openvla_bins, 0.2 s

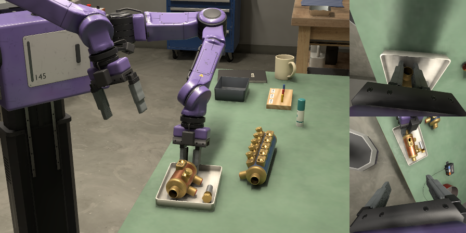R -124 -15 1305, 31 91 26, 86 -15 -49, 94. L 41 150 1499, -6 99 13, 96 10 -28, 24. Camera 1519, -1 -93 -37

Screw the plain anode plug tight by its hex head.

128 128 128 128 128 128 255 128 130 129 132 128 127 107
